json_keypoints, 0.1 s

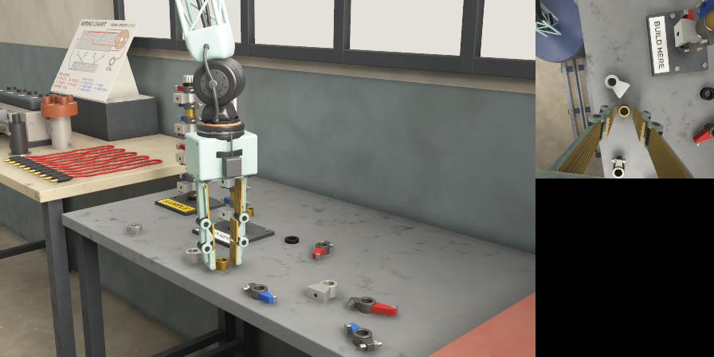R 463 -544 752, 0 1 -100, 96 -28 -1, 42. Camera -299 -1497 1227, 66 71 -26, 73 -68 -1
{"arm": {"points": [463.3, -544.8, 872.1, 433.2, -535.3, 752.3, 492.5, -552.3, 751.9]}}

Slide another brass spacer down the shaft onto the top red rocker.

{"arm": {"points": [462.2, -543.5, 867.1, 432.5, -534.5, 747.2, 491.7, -551.6, 747.1]}}
